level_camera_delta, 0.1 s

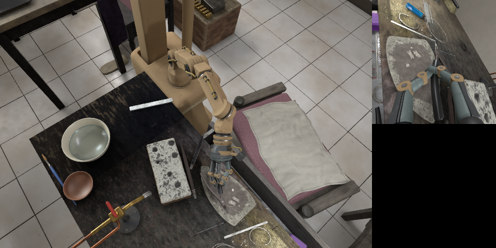R 129 767 165, -2 51 -86, -80 -53 -30, 0, tips 0 -9 121, 10 -4 118, -10 11 124. Camera 824, 2 90 43, 100 -3 0

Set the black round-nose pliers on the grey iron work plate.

R501505496499500500500t500515492i500496498m500479490
